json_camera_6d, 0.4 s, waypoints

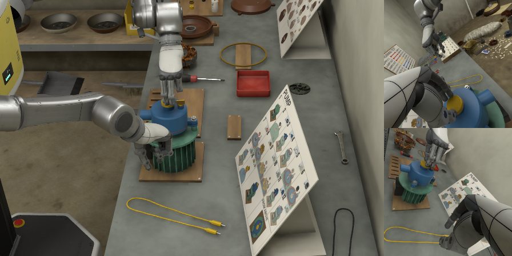R -97 86 1616, 4 80 59, 75 -42 51, 9, tips 16 32 134, 17 69 136, 7 47 81, -11 44 71. L -65 -91 1833, 7 82 57, -3 -57 82, 25, tips 15 -31 133, 25 -72 135, 7 -72 135, -11 -45 64. Base. Camera 1246, -4 -81 -59
{"right": {"position": [-0.097, 0.086, 1.616], "rotation": [-0.659, -0.425, 0.621, 0.751, -0.418, 0.511], "gripper": 0.009, "thumb": [0.016, 0.032, 0.134], "index": [0.017, 0.069, 0.136], "middle": [0.007, 0.047, 0.081], "ring": [-0.011, 0.044, 0.071]}, "left": {"position": [-0.065, -0.091, 1.833], "rotation": [-0.997, 0.074, 0.021, -0.025, -0.571, 0.821], "gripper": 0.025, "thumb": [0.015, -0.031, 0.133], "index": [0.025, -0.072, 0.135], "middle": [0.007, -0.072, 0.135], "ring": [-0.011, -0.045, 0.064]}, "base": [0.000, 0.000, 0.000]}

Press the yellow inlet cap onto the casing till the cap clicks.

{"right": {"position": [-0.097, 0.086, 1.616], "rotation": [-0.659, -0.424, 0.621, 0.751, -0.418, 0.512], "gripper": 0.009, "thumb": [0.015, 0.033, 0.134], "index": [0.016, 0.069, 0.136], "middle": [0.007, 0.047, 0.081], "ring": [-0.011, 0.044, 0.070]}, "left": {"position": [-0.070, -0.113, 1.828], "rotation": [-0.996, 0.087, -0.002, -0.052, -0.571, 0.819], "gripper": 0.036, "thumb": [0.014, -0.023, 0.134], "index": [0.025, -0.079, 0.135], "middle": [0.007, -0.079, 0.135], "ring": [-0.011, -0.044, 0.071]}, "base": [0.000, 0.000, 0.000]}
